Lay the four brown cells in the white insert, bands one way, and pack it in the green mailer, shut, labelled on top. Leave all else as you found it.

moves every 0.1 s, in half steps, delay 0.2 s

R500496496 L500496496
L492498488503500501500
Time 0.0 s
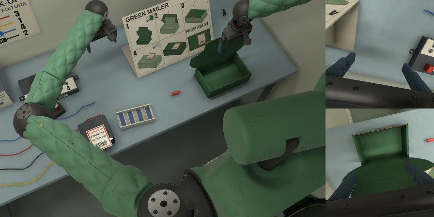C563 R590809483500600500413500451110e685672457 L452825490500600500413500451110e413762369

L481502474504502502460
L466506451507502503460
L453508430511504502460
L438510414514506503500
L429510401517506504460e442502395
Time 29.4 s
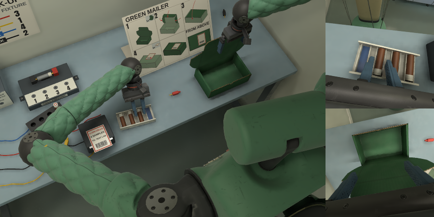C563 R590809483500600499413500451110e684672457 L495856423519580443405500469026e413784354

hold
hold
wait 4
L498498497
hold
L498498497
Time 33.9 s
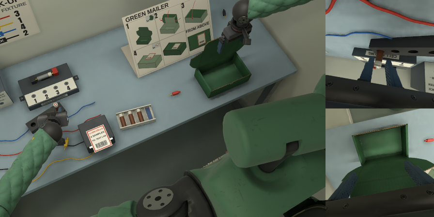C563 R590809483500600500413500451110e684672457 L406848423487565575402500482026e388763267

L500508512
L500504504500500500494e498504523
L502496499
L502490499
hold
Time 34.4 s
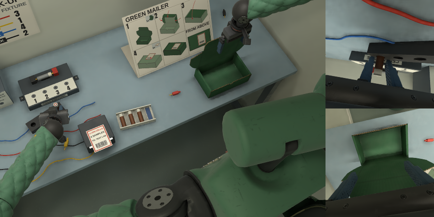C563 R590809483500600500413500451110e684672457 L406853427486564575402500482026e389767272

L501496497500500500494
hold
L502498499500500500494
L502498499
hold
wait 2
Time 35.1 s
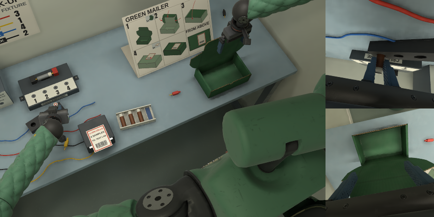C563 R590809483500600500413500451110e684672457 L406852428487564575402500482017e388766272

hold
L501498497
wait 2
L501498497
hold
L501494497
L502478499
L503458498
L512440497492500498500
L529432498481498496500
L568438499466496491500
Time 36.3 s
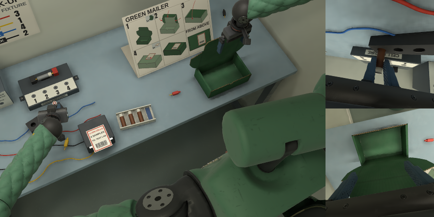C563 R590809483500600500413500451110e684672457 L406847427486565575402500482017e388764271

L606454498455496489500e488480584
L629470498452496488500e494498606
L638482499452496488500e501510620
L644492498452498488500e511524631
L643496496455498489500e519528637
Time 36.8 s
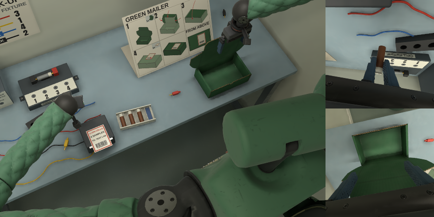C563 R590809483500600500413500451110e684672457 L428835427491587549402502478017e385757284

L646498494455496489500e528532644
L644502495455496489500e536528648
L643506496455496489500
L643512496455496489500
L640518496455496489500
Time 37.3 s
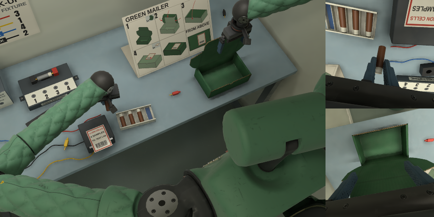C563 R590809483500600500413500451110e684672457 L464835427500599511403502475017e389763316

L634524494455496489500
L623534492455496489500e579550616
L603540493457496489500
L565540494469496492500
L533536493480498494500
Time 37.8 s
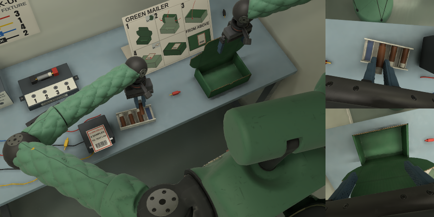C563 R590809483500600499413500451110e684672457 L498843426510595471405501470017e405774348

L510518494491498497500
L502504496
L499498498500500500500
hold
hold
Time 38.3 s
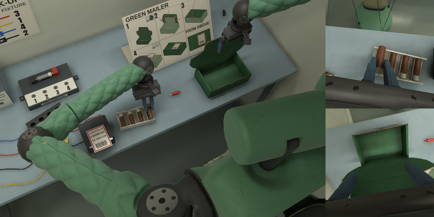C563 R590809483500600500413500451110e684672457 L505849426514590459405500468017e413781356

L498504501500502500500
L496512505
L496516505
L497516502
L500512496498500501500
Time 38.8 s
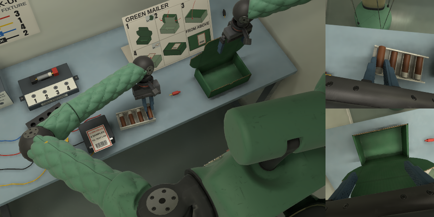C563 R591809483500600499413500451110e684672457 L505851427513590458405500470017e414782357

L500508493494500499500
L501510494488500496500
L499510498482500495500
L499508498478500492500
L501506497478500492510
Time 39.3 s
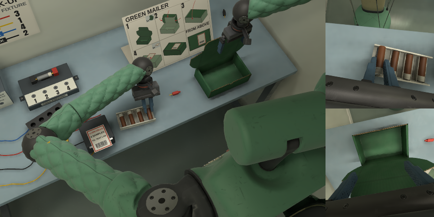C563 R590809483500600500413500451110e684672457 L505855426515587453405500470017e416784357

L501504497488500496509
L499502498
L499500498500500500500
hold
hold
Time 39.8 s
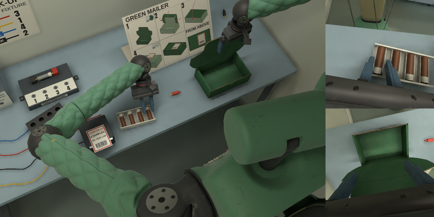C563 R590809483500600499413500451110e684672457 L505856427518580443405500469026e419786360

hold
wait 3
L498498497
hold
hold
L498496497
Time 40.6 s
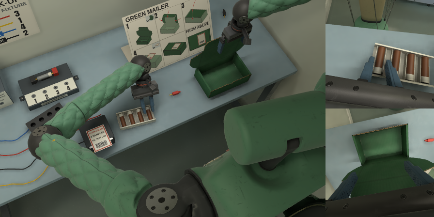C563 R590809483500600499413500451110e684672457 L505857427518580443405500469026e419786360

hold
hold
L498480497506500501500
L492466495515500505540
L477468491535500511540e460464475
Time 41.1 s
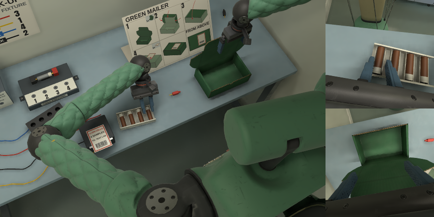C563 R590809483500600499413500451110e684672457 L504856427518580443405500469026e419786360

L463480483554500518540
L451488479563500521538
L447492477562502519500
L455492479549502514500
L466492484534500509500
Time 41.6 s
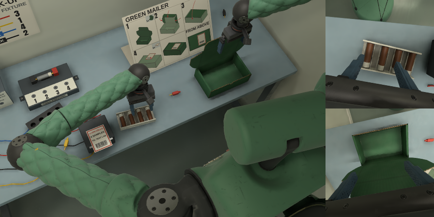C563 R590809483500600500413500451110e684672457 L496851424506598479405499469070e407778348

L483494492517500504500
L495498496506500501500
hold
hold
hold
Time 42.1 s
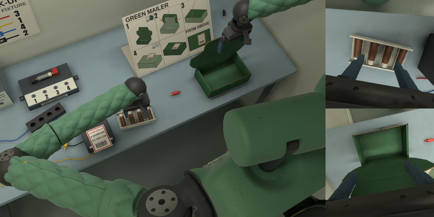C563 R590809483500600499413500451110e684672457 L491850421500600500405500470070e400776336

hold
hold
L498498497
hold
hold
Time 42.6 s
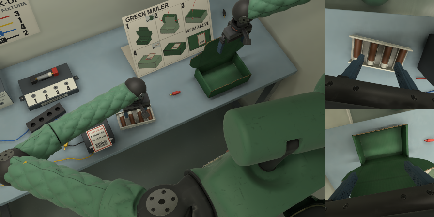C563 R590809483500600500413500451110e684672457 L491850421500600500405500470070e400776335

hold
L502520496
L505540497
L502546496
L501538497e510514508
L498526497
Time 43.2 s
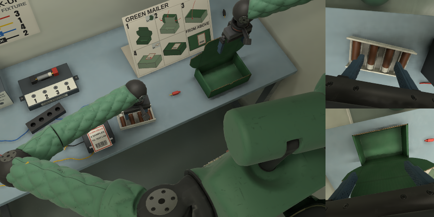C563 R590809483500600499413500451110e684672457 L491856421500600500405500470070e401778335

L499510498500500500492
L501498497
L501492497
L501492497500500500492
hold
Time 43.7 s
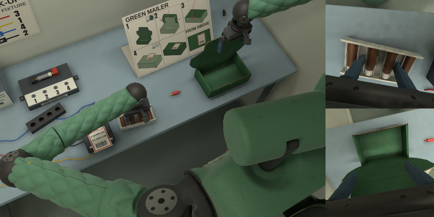C563 R590809483500600499413500451110e684672457 L491860421500600499405500470065e402780336

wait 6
L499494498
L500494500
hold
hold
hold
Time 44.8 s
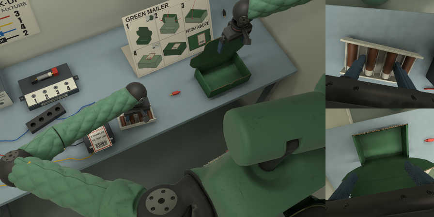C563 R590809483500600499413500451110e684672457 L491860421500600499405500470065e402780336

L500478496
L500454496
L499426498
L499406498
L501398497e487456513
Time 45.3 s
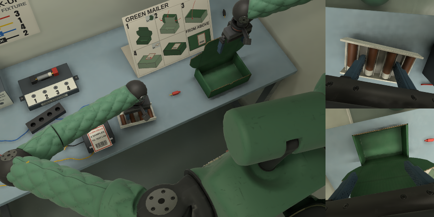C563 R590809483500600499413500451110e684672457 L491854421500600499405500470065e401778336

L499404498e488456515
L499426498500500500500e491466513
L501446497
L501472497
hold
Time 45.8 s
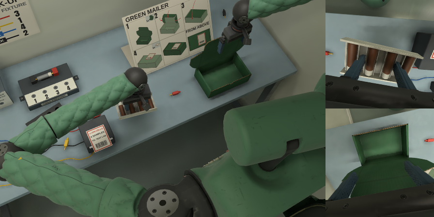C563 R590809483500600499413500451110e684672457 L491832421500600500405500470065e398768337

hold
L499496498
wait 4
B500503498
B500512491
B499524481
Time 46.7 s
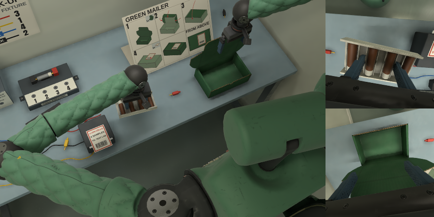C563 R590809483500600499413500451110e684672457 L491830421500600500405500470065e397767338

B499536471
B499546465
L494496494 B500553459
B500557456
B500558455
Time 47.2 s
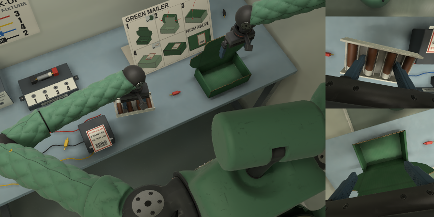C563 R592809474500600499409499458110e683671441 L489830421500600500403500477065e387767344

B500555458
B499550462
B499542468
B499530477
B500517486
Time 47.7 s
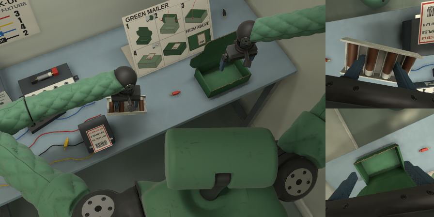C563 R592809457500600499404500473110e678672410 L481830420500600500400500493065e371767361

hold
hold
hold
hold
hold
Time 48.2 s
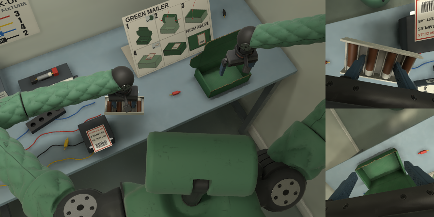C563 R592809452500600500403500477110e676672401 L480830420500600500400500497065e367767366

hold
hold
hold
hold
R509496518501488502500 L515496505
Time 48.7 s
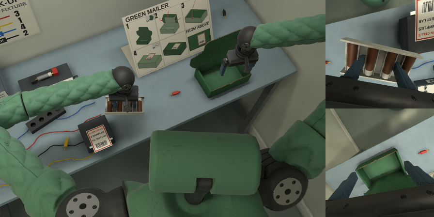C563 R592809452500600500403500477110e676672401 L480830420500600500400500497065e367767365

R517494541502476503460 L534498512500498500500
R528490565504458507460 L556498521500496500500
R536486582505442508460 L572500527500494500500
R541482593506430510460 L592498536502494499500e581520571
R541480590506426510460 L603496538502492499500e594518575
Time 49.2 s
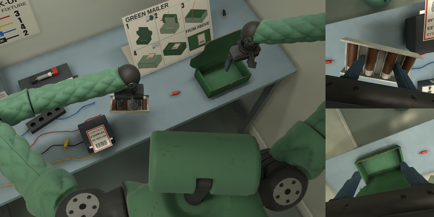C563 R596808460497600501408498461082e679675400 L487830423500600499400500496065e372769371

R539478587506422510469 L610494541502490499500e603518574
R537478583506424510500 L610494538500490500500e606518569
R534482578508424512500 L610492538502490499500e609516566
R532486572508424512500 L609492537502490499500e610514560
R530490569508422512500 L612492537502488499500e617514556
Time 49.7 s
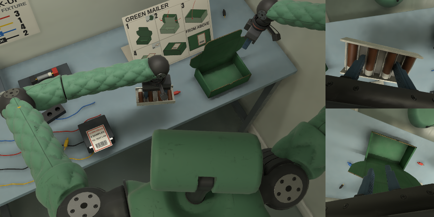C563 R606804485486599499453493412026e685686399 L514831434500600499401499488065e396774389

R526498562506424510500 L613492539502488499500e619508552
R519512552506426510500e453520556 L613492539502488499500
R512524540506434510500e438500563 L613492539502488499500
R501526521505450508500e441494557 L610492538502488499500
R496526505503466505500e451500546 L611494540502488499500
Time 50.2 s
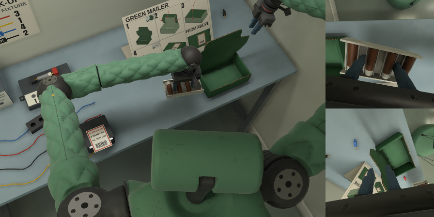C563 R614805503478597492520496402026e681695406 L544830445500600499403500477065e424776403

R496516498503484501500e467508533 L610496541502488499500
R498502497e479512523 L610500541502486499500
Re484514520 L606504543502486499500
R500496496500500500500 L599510546502486499500
L582518547502486499500
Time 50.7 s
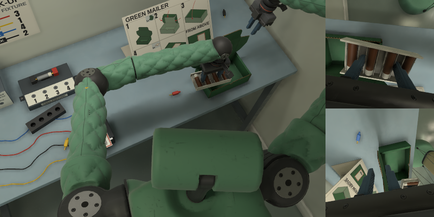C563 R614810506477597488545500411026e674692412 L573830457500600499406500466065e455775411

L561526544502488499500
L529526534502492499500
L508520523502494499500
L496510512
hold
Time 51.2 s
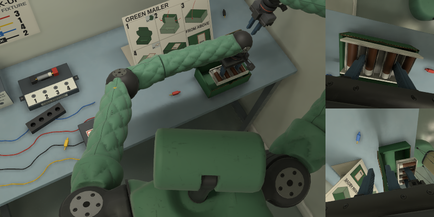C563 R614811506477596488545500411026e674692412 L593836469500600499410499456065e479776411

hold
hold
hold
hold
R497494495 L498496497
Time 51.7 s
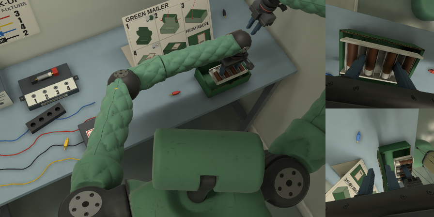C563 R614810506477597488545500411026e674692412 L593838471500600500411500455065e480776410

R496492493
hold
hold
R500494496
hold
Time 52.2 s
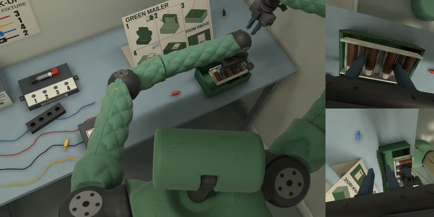C563 R614810506477597488545500411026e674692412 L593838471500600500411500455065e480776410

L497500499
L492514510
L486534519e527506494
L482554524e531512492
L484566522e535520487
L490564514
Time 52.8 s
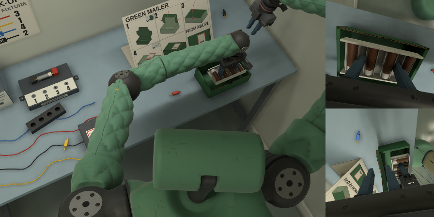C563 R614810506477597488545500411026e674691412 L592842473500600500411500455065e481777410

L495550503
L496534498
L498520497501500502510
L499508498501500502505
L498502497
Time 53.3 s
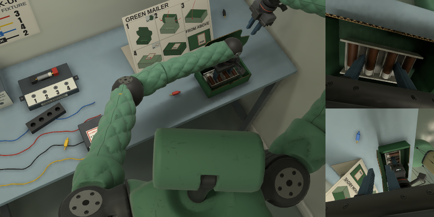C563 R614810506477597488545500411026e675692411 L589858476500600500411500455065e484783407

hold
L496500498500500500494
hold
hold
hold
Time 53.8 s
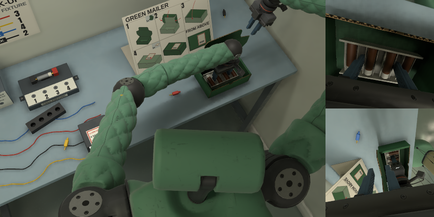C563 R614810506477597488545500411026e674692412 L589860477499600500411499455068e485783407

hold
hold
L499496498500500500503
L498496497
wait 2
L498496497502500499503
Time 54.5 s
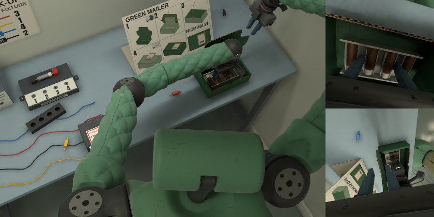C563 R614810506477597488545500411026e674692412 L589860477499600500411499455068e485783407

hold
hold
hold
R497496499e478506521 L500478496
Re473502525 L498458494500502500500
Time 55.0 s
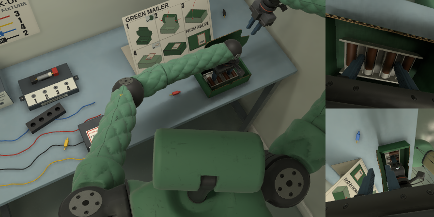C563 R614810506477597488545500411026e675692412 L589860476500600501411500455071e484783407

L492434484502514499500
L484420465503528498460e466470517
L473410444508542497460e438468518
L462410429508550497460e424468515
L450412425508556497481e413468513
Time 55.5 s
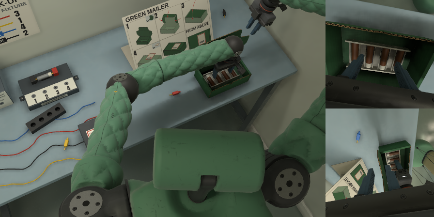C563 R614810506477597488545500411026e673690412 L588848473501600502407501464067e477779410

L441410431509560496500e410460512
L435412447509564496500
L430414464509568496500
L426418488511570498500
L425424513511570498500
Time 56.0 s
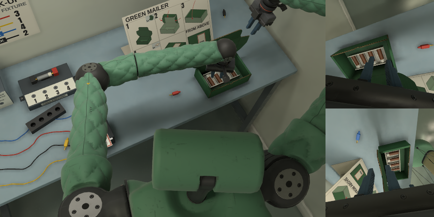C563 R614810506477597488545500411026e673690412 L575826457507599510401505514026e451769413

L428434539509570496500e430448498
L431448559509568496500
L443466570511562495500
L459488569509554496500
L478510550508540497500
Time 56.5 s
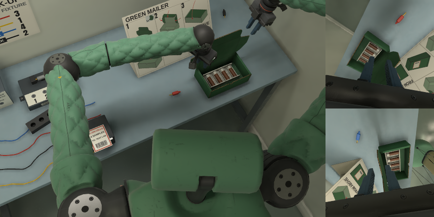C563 R614810506477597488545500411026e673690412 L557808462517598513428503570026e428755412

L491518527504526500500
L499514510503514501500
hold
L498496497502500499500
L497496495
